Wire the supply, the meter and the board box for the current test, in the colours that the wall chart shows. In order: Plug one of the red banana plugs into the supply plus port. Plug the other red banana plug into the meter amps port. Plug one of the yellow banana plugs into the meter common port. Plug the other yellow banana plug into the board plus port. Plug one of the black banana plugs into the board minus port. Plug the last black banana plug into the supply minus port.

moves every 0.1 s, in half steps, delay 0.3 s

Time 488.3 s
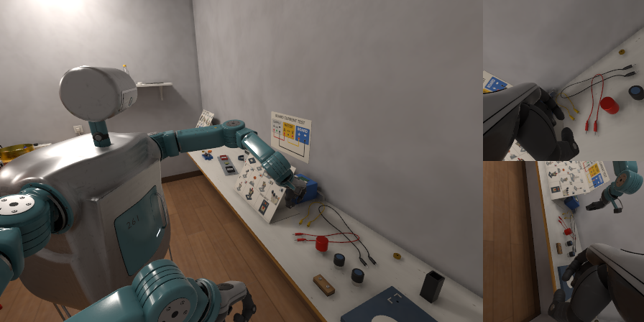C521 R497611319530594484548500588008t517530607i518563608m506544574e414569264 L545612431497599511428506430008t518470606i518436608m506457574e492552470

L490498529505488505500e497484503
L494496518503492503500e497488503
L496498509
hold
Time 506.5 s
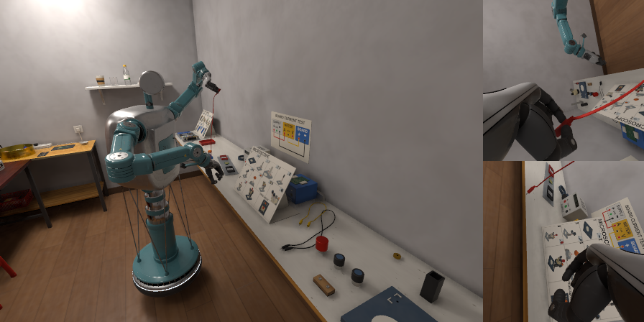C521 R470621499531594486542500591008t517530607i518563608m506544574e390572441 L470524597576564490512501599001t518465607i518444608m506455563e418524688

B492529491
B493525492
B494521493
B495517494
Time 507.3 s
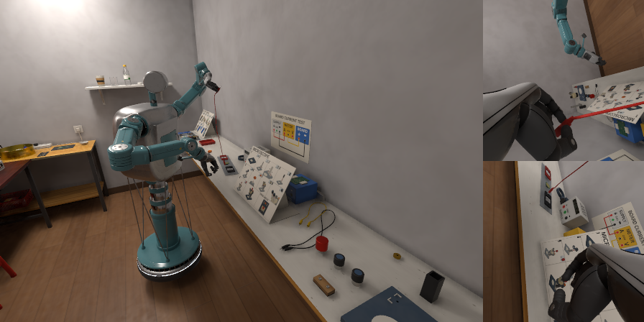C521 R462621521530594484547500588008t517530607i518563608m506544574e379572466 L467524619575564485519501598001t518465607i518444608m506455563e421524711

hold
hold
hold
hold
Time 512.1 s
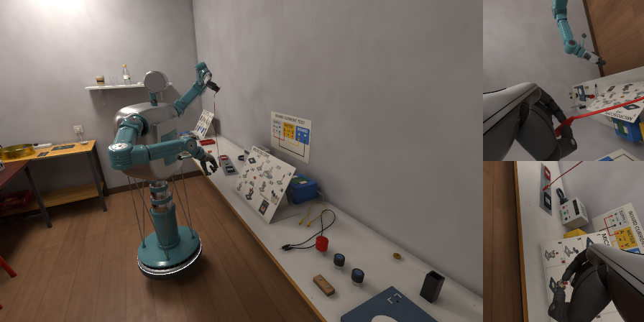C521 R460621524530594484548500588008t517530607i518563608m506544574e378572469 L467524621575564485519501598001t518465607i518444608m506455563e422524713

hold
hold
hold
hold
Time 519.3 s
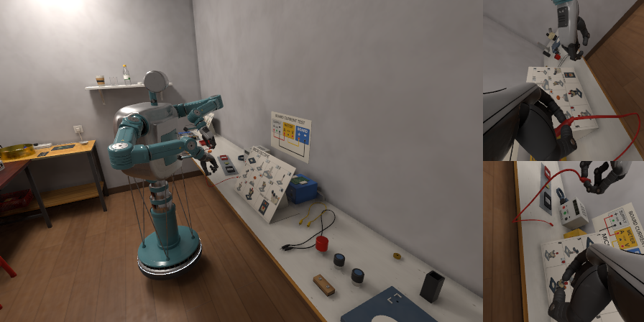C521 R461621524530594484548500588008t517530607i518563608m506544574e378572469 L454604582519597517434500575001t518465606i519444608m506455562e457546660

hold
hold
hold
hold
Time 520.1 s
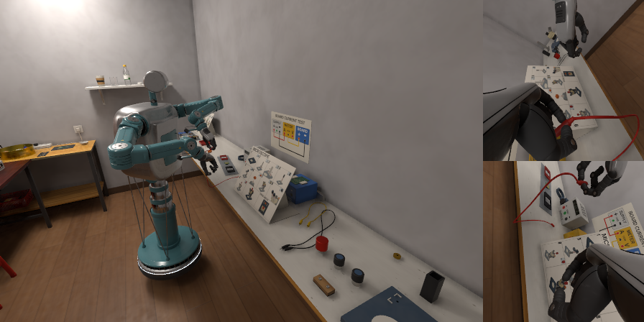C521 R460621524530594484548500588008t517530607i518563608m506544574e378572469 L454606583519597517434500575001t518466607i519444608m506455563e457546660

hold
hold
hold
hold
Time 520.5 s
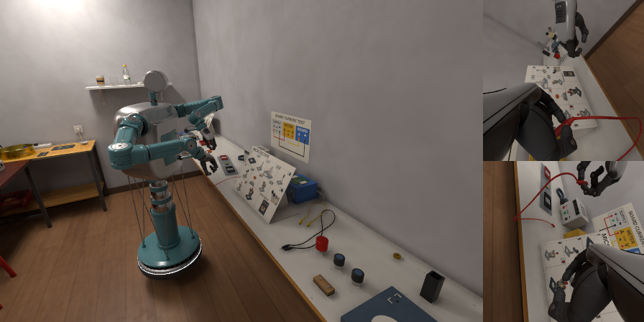C521 R460621524530594484548500588008t517530607i518563608m506544574e378572469 L454606583519597517434500575001t518466607i519444608m506455563e457546660

hold
hold
hold
hold
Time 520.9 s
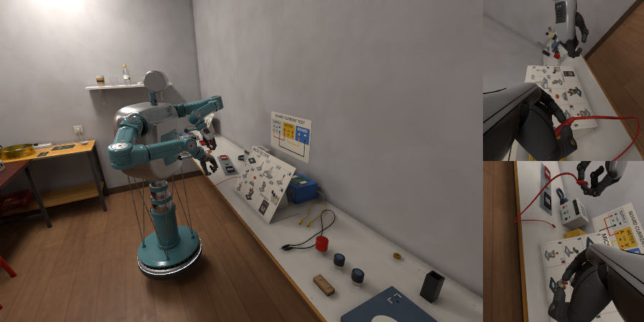C521 R460621524530594484548500588008t517530607i518563608m506544574e378572469 L454606583519597517434500575001t518466607i519444608m506455563e457546660

hold
hold
hold
hold
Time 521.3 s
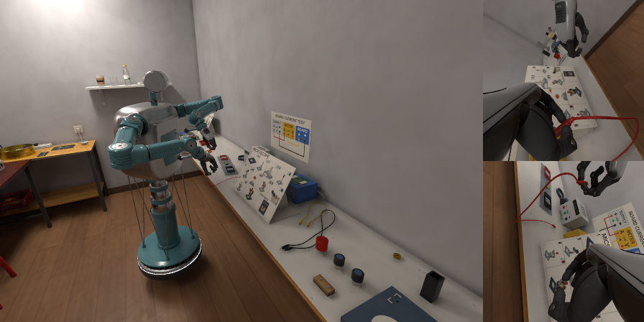C521 R460621524530594484548500588008t517530607i518563608m506544574e378572469 L454606583519597517434500575001t518466607i519444608m506455563e457546660

hold
hold
hold
hold
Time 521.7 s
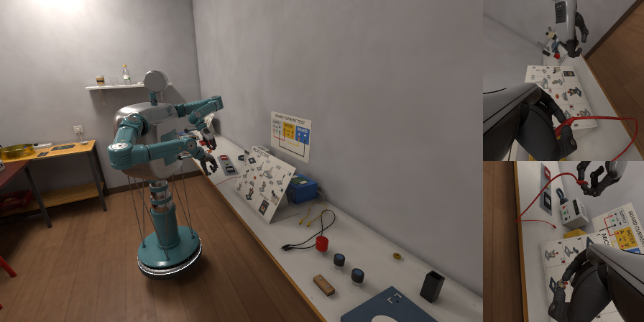C521 R460621524530594484548500588008t517530607i518563608m506544574e378572469 L454606583519597517434500575001t518466607i519444608m506455563e457546660

hold
hold
hold
hold
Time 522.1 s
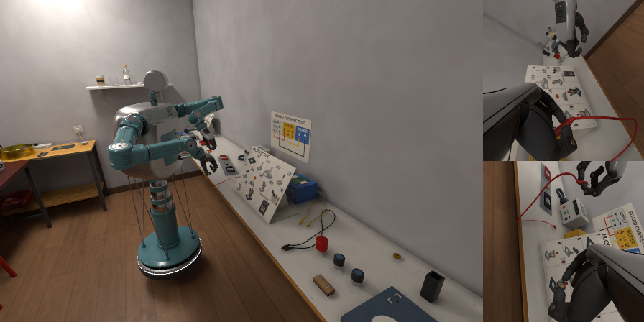C521 R460621524530594484548500588008t517530607i518563608m506544574e378572469 L454606583519597517434500575001t518466607i519444608m506455563e457546660

hold
hold
hold
hold
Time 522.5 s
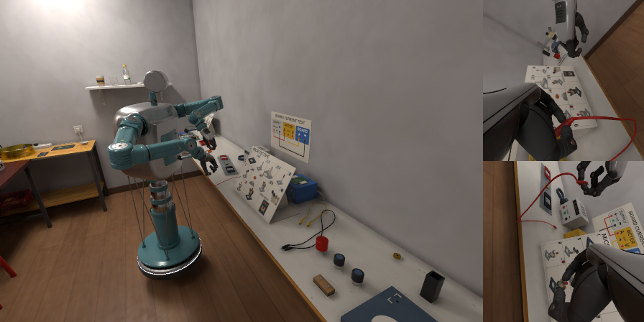C521 R460621524530594484548500588008t517530607i518563608m506544574e378572469 L454606583519597517434500575001t518466607i519444608m506455563e457546660

hold
hold
hold
hold
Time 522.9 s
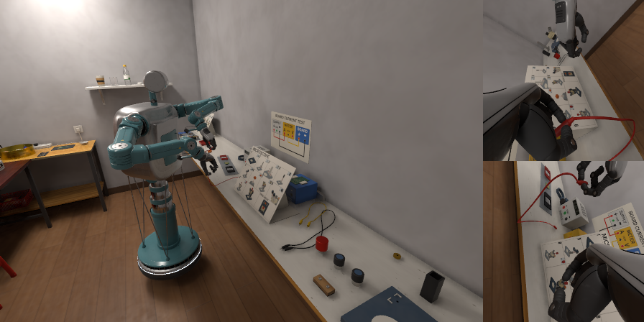C521 R460621524530594484548500588008t517530607i518563608m506544574e378572469 L454606583519597517434500575001t518466607i519444608m506455563e457546660

hold
hold
Lt500495497i501504498
hold
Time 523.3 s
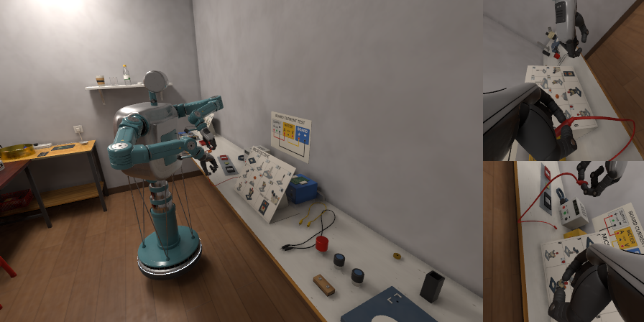C521 R460621524530594484548500588008t517530607i518563608m506544574e378572469 L454606583519597517434500575001t518466607i519444608m506455563e457546660

hold
hold
hold
hold
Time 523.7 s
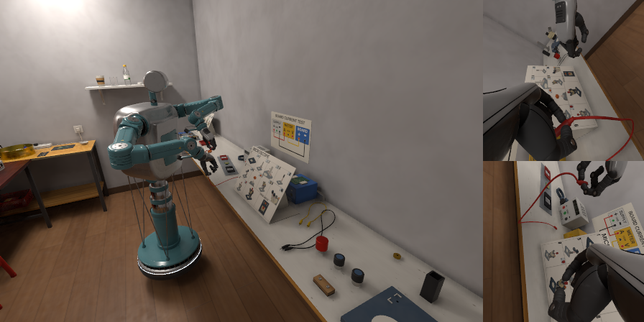C521 R460621524530594484548500588008t517530607i518563608m506544574e378572469 L454606583519597517434500575001t518465606i519444608m506455563e457546660

hold
hold
hold
hold
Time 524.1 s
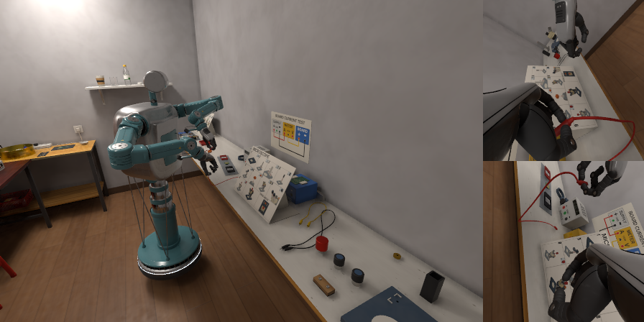C521 R460621524530594484548500588008t517530607i518563608m506544574e378572469 L454606583519597517434500575001t518465606i519444608m506455563e457546660

hold
hold
hold
hold
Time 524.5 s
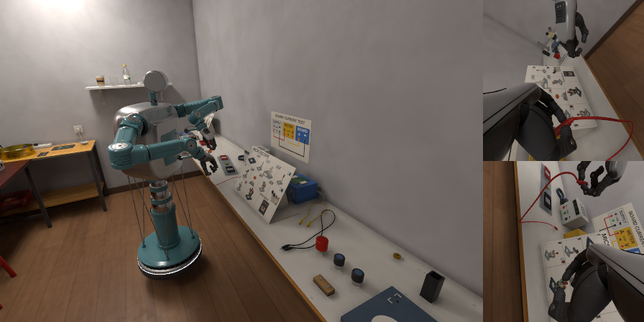C521 R460621524530594484548500588008t517530607i518563608m506544574e378572469 L454606583519597517434500575001t518465606i519444608m506455563e457546660

hold
L515512519500502500500
L528524541500506500500
L542536564498508500500
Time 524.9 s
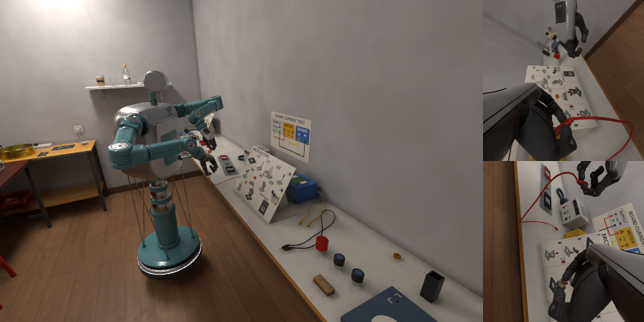C521 R460621524530594484548500588008t517530607i518563608m506544574e378572469 L454606583519597517434500575001t518465606i519444608m506455563e457546660

L551542578499510502500e484522607
L556548588499512502500t500496499
L558548587499512502500i501505497
L558550587499512502500t501495498i501506497
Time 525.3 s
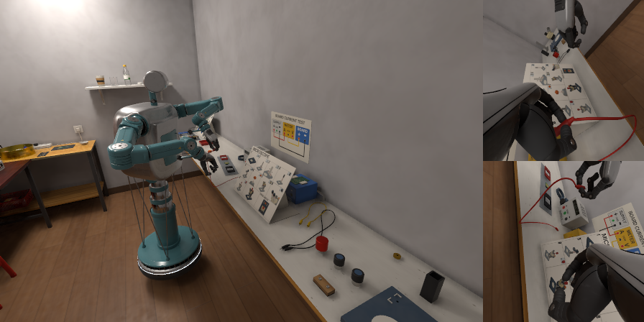C521 R460621524530594484548500588008t517530607i518563608m506544574e378572469 L460611591520597516436500577001t518465606i519444608m506455563e457550671

L558548589500510500500t501493497
L556548589500510500500i501507496e456514574
L558548589499512502500t501492496i501508495m500500499e459508559
L560548589499512502500e463506550
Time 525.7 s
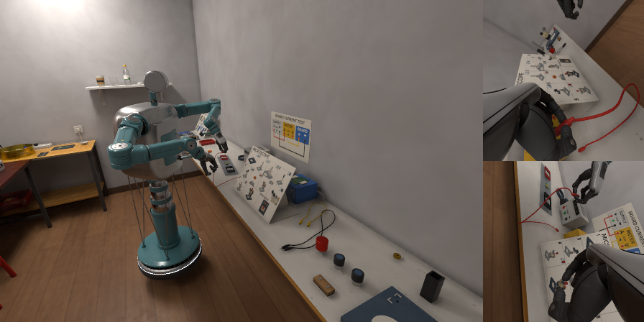C521 R460621524530594484548500588008t517530607i518563608m506544574e378572469 L472621609519597514443500582001t518465606i519444608m506455563e450556693

L558550587499512502500e470502538
L555548586499512502500t501492496
L554544580500510500500
L544536566500508500500e487514513
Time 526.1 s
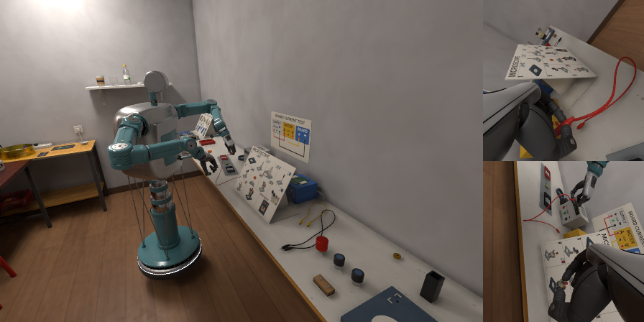C521 R460621524530594484548500588008t517530607i518563608m506544574e378572469 L483630625519597512449500586001t518465606i519444608m506455563e441558707

R500500500500498500500 L532526548500506500500
L516512525
Lt500493497i501507496
L500500500t500496498i501505497
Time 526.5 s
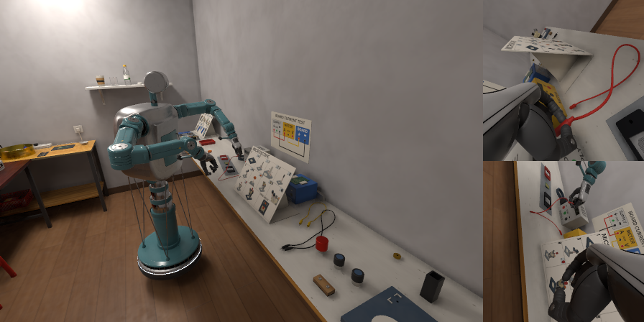C521 R460621524530594484548500588008t517530607i518563608m506544574e378572469 L495641644519598509457500590000t518465606i519444608m507455562e437559711

Lt500497499i501504498
Lm500500501
hold
hold
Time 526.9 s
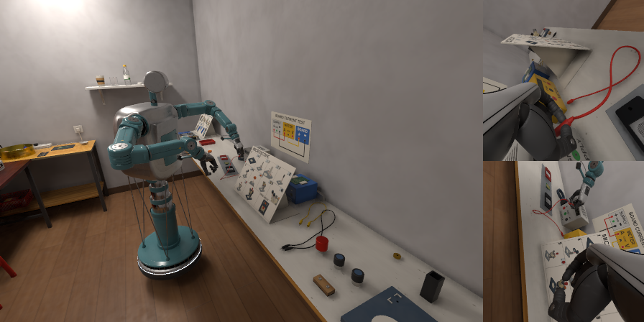C521 R460621524530594484547500588008t517530607i518563608m506544574e378572469 L497642647519598509458500591000t518465606i519444608m507455562e437560712

L500510516
L498522535
L498538554
L498550560500502500500
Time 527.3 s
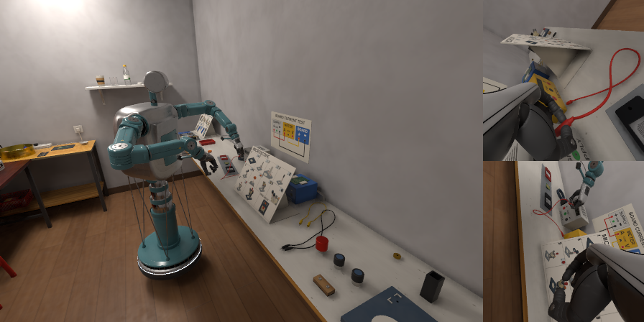C521 R460621524530594484547500588008t517530607i518563608m506544574e378572469 L497642647519598509458500591001t518465606i519444608m506455563e437560712

L499564549498502500500
L502568533499504502500
L502560516
L503544505
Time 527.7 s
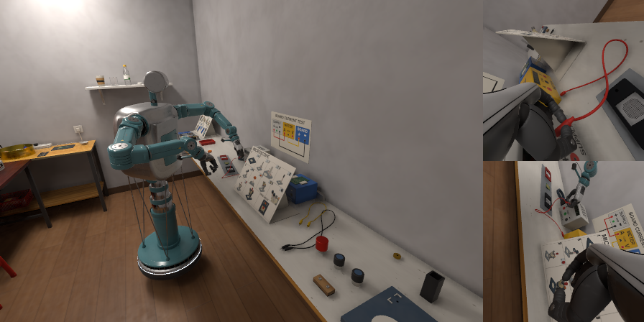C521 R460621524530594484547500588008t517530607i518563608m506544574e378572469 L497648655519598509458500591001t518465606i519444608m506455563e434564715

L502524501
hold
hold
hold
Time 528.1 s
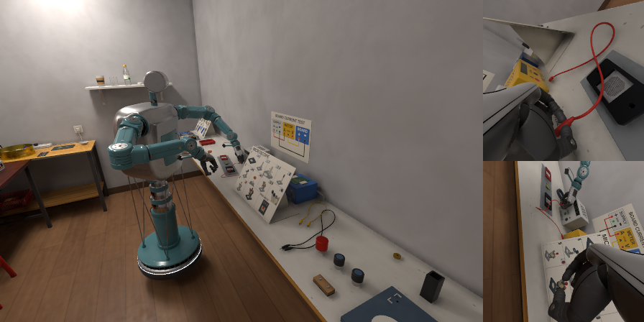C521 R460621524530594484547500588008t517530607i518563608m506544574e378572469 L497661661518598508460500592001t518465606i519444608m506455563e434572713

L502502500499502502500
L506502499
L508502498
L506502501
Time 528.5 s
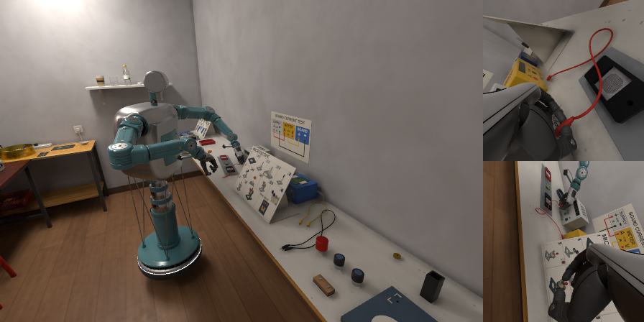C521 R460621524530594484547500588008t517530607i518563608m506544574e378572469 L497663661518598508460500592001t518465606i519444608m506455563e434573713

L506504501
L508504500
L508502500
hold
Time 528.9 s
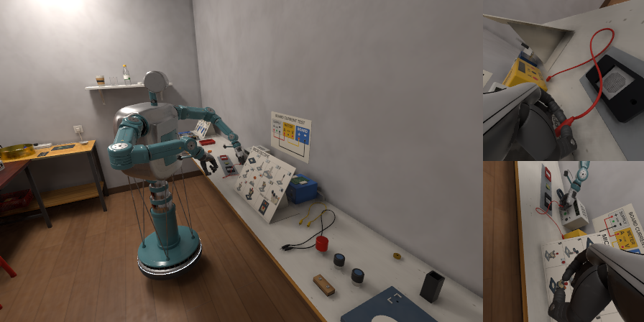C521 R460621524530594484547500588008t517530607i518563608m506544574e378572469 L498663661517598507461500592001t518465606i519444608m506455563e434574712

L502500501
L502500501
L502496501
L502494501
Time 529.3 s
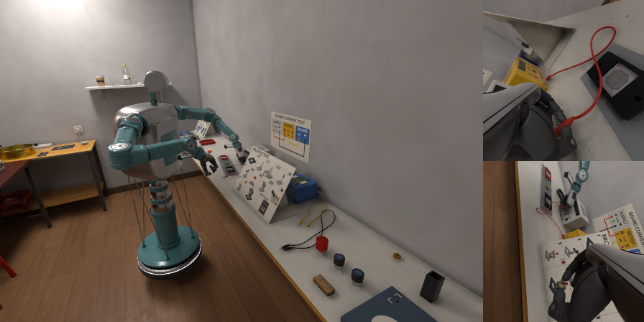C521 R460621524530594484547500588008t517530607i518563608m506544574e378572469 L500664661517598507461500592001t518465606i519444608m506455563e435575711

L502492501
L502492501
L502494501t500495498
Lt500494497i501505497
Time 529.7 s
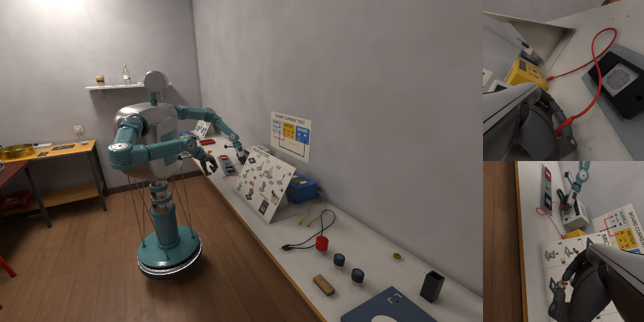C521 R460621524530594484547500588008t517530607i518563608m506544574e378572469 L500663661517598507461500592001t518465607i519444608m506455563e435575712

Lt500493497i501506497
Lt500493496i501507496
Lt500492496
Lt500491495i501508495m500500499
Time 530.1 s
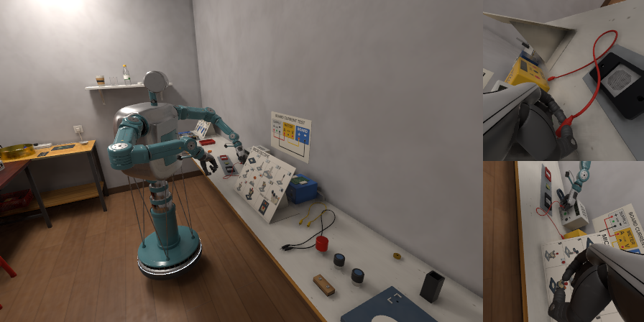C521 R460621524530594484547500588008t517530607i518563608m506544574e378572469 L500662661517598507461500592001t519465607i519444608m506455563e435574712

L502500501
hold
hold
hold
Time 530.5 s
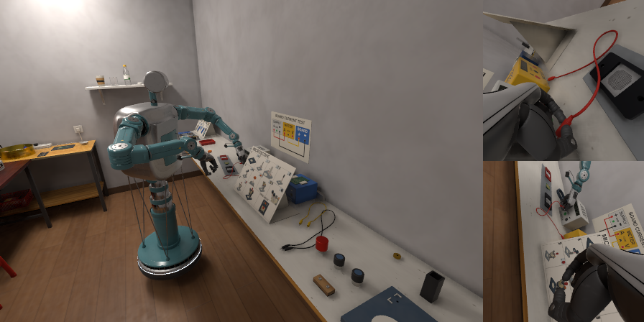C521 R460621524530594484547500588008t517530607i518563608m506544574e378572469 L500662661517598507461500592001t519465607i519444608m506455563e435574712

hold
L504498501505502488500e504486501
L505498503509504479500
L505496503511504477500
L505496503509504477500e500482502
L504496501505506485500
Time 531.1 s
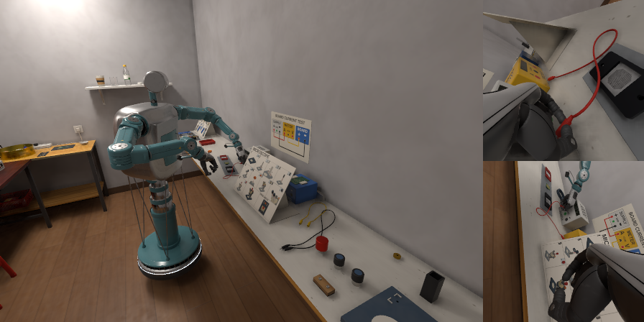C521 R460621524530594484547500588008t517530607i518563608m506544574e378572469 L500662661520598508461500592001t519465606i519444608m507455562e435574712

L502500501499504496500
Le505496497
hold
hold
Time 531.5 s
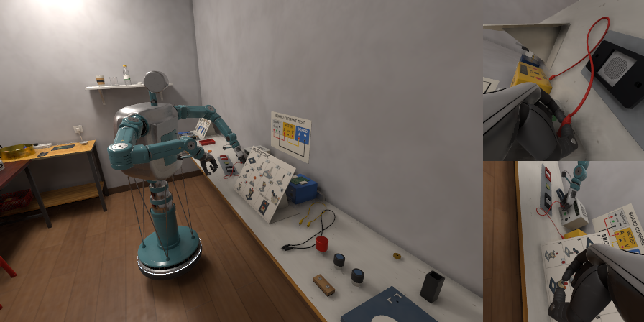C521 R460620524530594484547500588008t517530607i518563608m506544574e378572469 L501662662534593513464500593001t519465606i519444608m507455562e435570712

hold
hold
Lt499489495i502510494m500500501
L504500501t500483491i504515490
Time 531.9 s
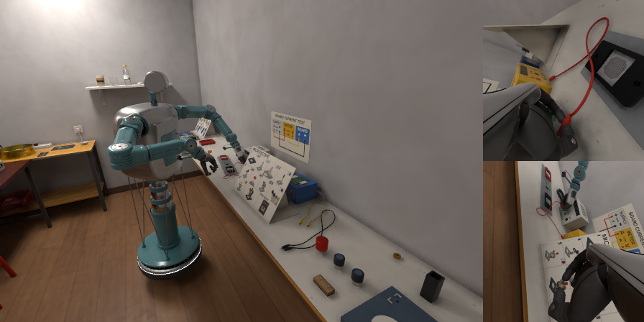C521 R460621523530594484547500588008t517530607i518563608m506544574e378572469 L501662662533593512465500594001t519465606i519444608m507455562e436570712

L507500504t500482489i504517488e495512503
L512498507t500481488e493516504
L514498509e493514504
L515496511t499482489
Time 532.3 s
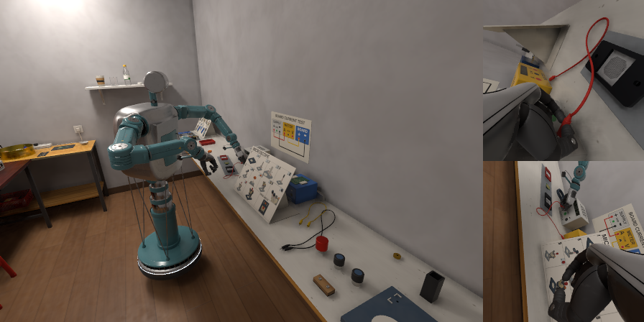C521 R460621524530594484547500588008t517530607i518563608m506544574e378572469 L502662662533593512465500594001t520465607i519444608m507455563e436570712

L515494511500498500500
L515494511
L513494511
hold
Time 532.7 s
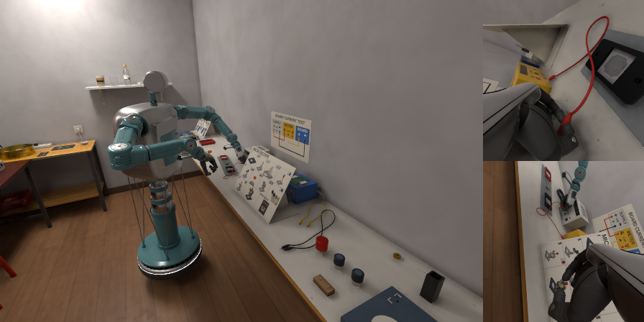C521 R460621523530594484547500588008t517530607i518563608m506544574e378572469 L502662662533594512465500594000t521464606i519444608m507455563e435572712

L510498508
L510500506
L512500505
hold
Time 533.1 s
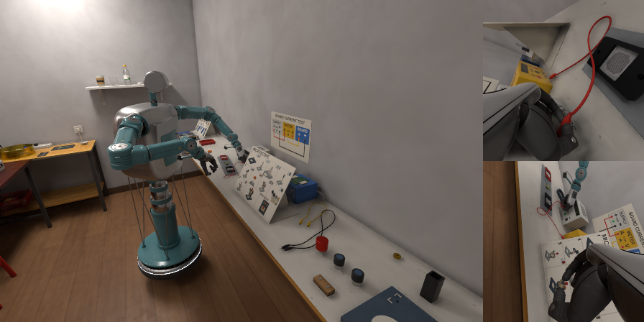C521 R460621523530594484547500588008t517530607i518563608m506544574e378572469 L503662663532594512465500594000t520464606i519443608m506455563e435573712

L512498505
L512496505
L512496507
hold
L507496504
L502498500
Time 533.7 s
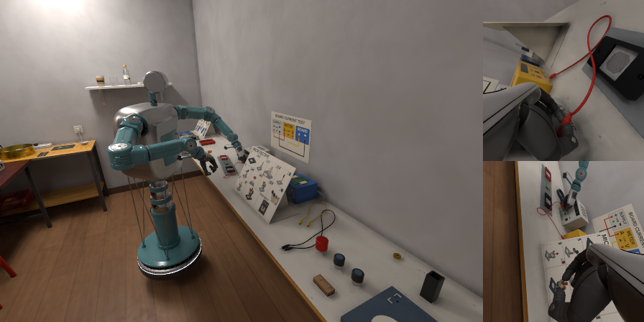C521 R460620523530594484547500588008t517530607i518563608m506544574e378572469 L503662663532594512465500594000t521464606i519444608m507455563e435573712

L500498498
L495500495
hold
hold
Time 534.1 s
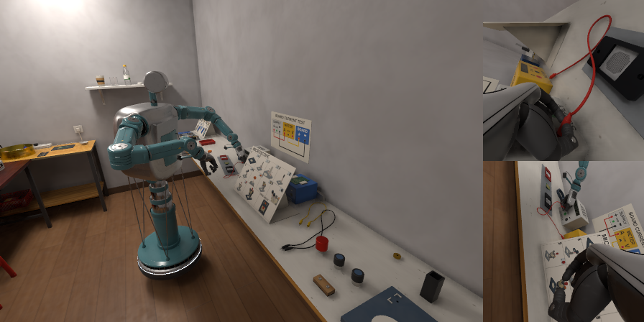C521 R460621524530594484547500588008t517530607i518563608m506544574e378572469 L503662663533594512465500594000t520464606i519444608m507455563e435573712

hold
hold
L499502496
L502502500
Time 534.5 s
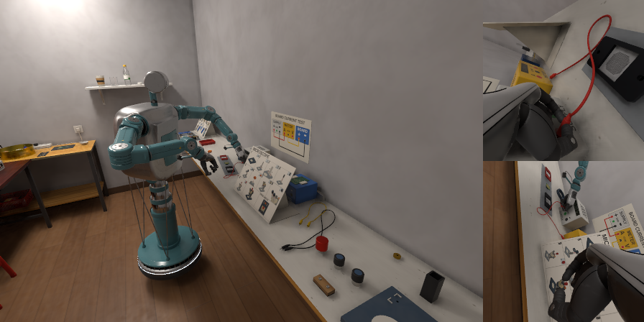C521 R461621524530594484547500588008t517530607i518563608m506544574e378572469 L503662663533594513464500593000t519464607i518444608m507455563e435572712

L504500501
L507500504
L510498506
L512496507
L514496509
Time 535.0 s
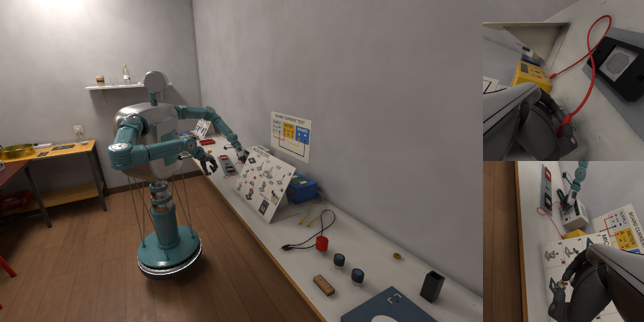C521 R460621524530594484547500588008t517530607i518563608m506544574e378572469 L503662663533594512465500593000t519464607i519444608m507455563e435573712

L515496511t498483489i504518487m500500499
hold
L516498508t500482489i504517489
L516500508
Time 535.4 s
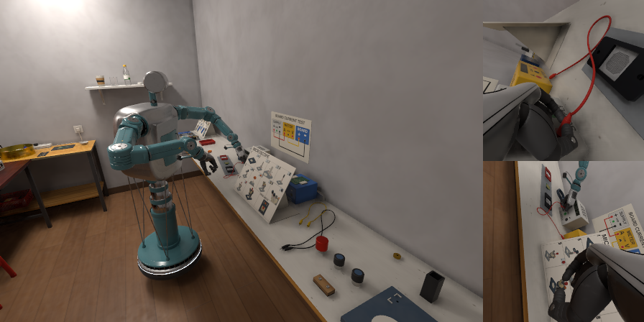C521 R460621523530594484547500588008t517530607i518563608m506544574e378572469 L503662663532594512465500594000t520464606i519444608m507455563e435573712

L516502508
L518502506
L518498506
L516496507
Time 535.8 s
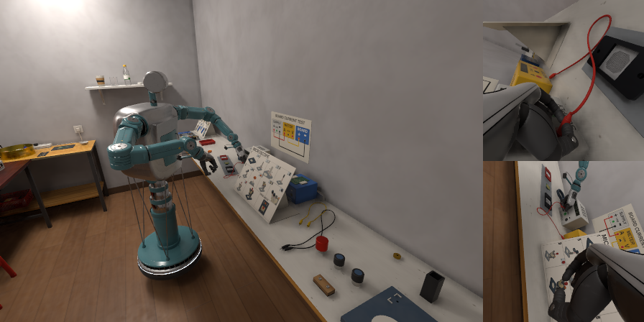C521 R460620523530594484547500588008t517530607i518563608m506544574e378572469 L504662663532594512465500594000t521464606i519444608m507455562e435574712

L516494507
hold
L509496504
L504498499
L500498498
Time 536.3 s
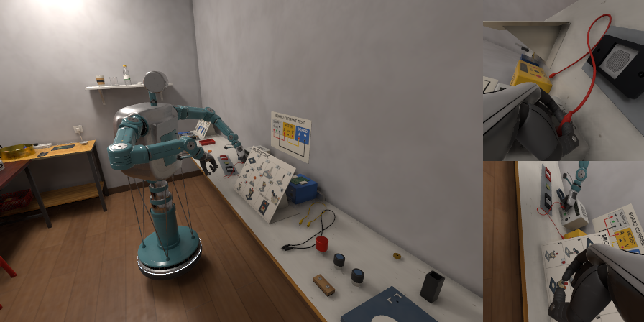C521 R460621523530594484547500588008t517530607i518563608m506544574e378572469 L504663663532594512465500594000t522464605i519444608m507455562e435574712

L497500495
hold
hold
L499500496
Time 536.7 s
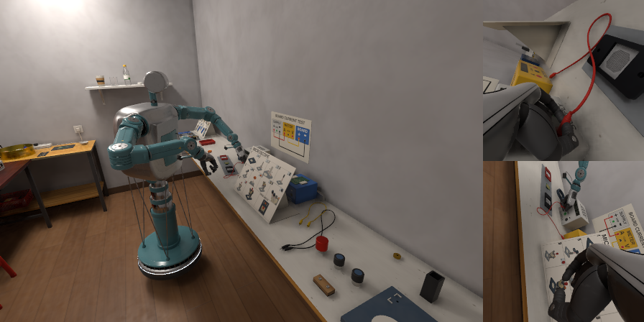C521 R460620524530594484547500588008t517530607i518563608m506544574e378572469 L504662663533594513465500594000t521464606i518444608m507455562e435573712

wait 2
L500500498t500491495i502509495
Lt501500500i500501500
L500502498500498500500t500501500i500499500
L498502499500494500500t500501500i500498500
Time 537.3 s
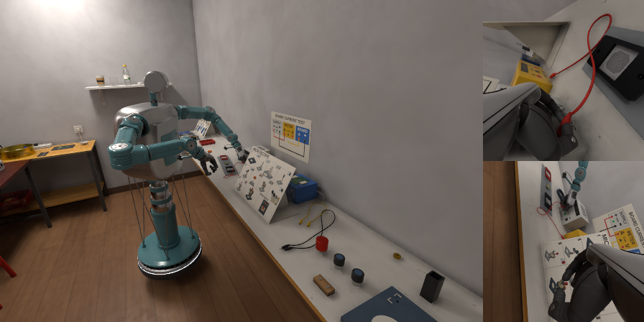C521 R460621524530594484547500588008t517530607i518563608m506544574e378572469 L503662663533594512464500593000t520464606i518444608m507455562e435573712

L497502497500492500500t500502501i500498500
L497502497500492500500t500502500i500497500
Lt500503500
Lt500503500
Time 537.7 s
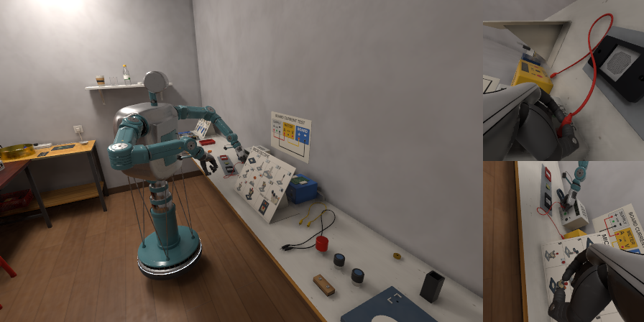C521 R460621524530594484547500588008t517530607i518563608m506544574e378572469 L503662663533594513463500593002t521466606i518443609m507455562e435572712

Lt500502500
Lt500500499i500498499m500500501
Lt498498499i499498499m500501505
Lt497495500i500506500m500502512
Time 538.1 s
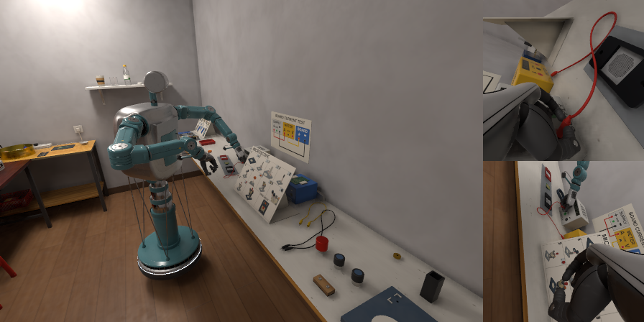C521 R460621524530594484547500588008t517530607i518563608m506544574e378572469 L503663662532594514459500591007t520469607i518439609m507455562e435571712

Li500505500
Lt499498500i501505500
L500500500t500502500i501506500
Lt500495497i501507496m500499499
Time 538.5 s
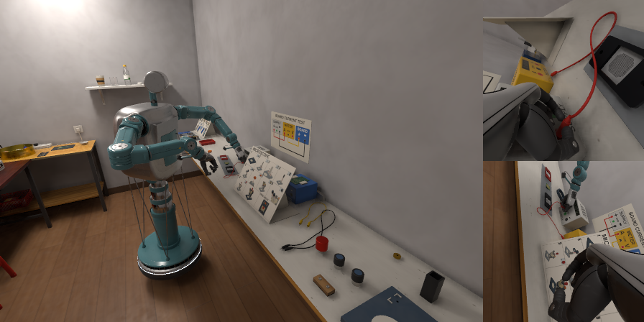C521 R460621524530594484547500588008t517530607i518563608m506544574e378572469 L503663663532594514459500591005t519468606i518439608m507456568e435571712

Lt501487493i502512492m500500497
Lt502481489i504515488
Lm500500497
Lt502482490i501516489m500500497
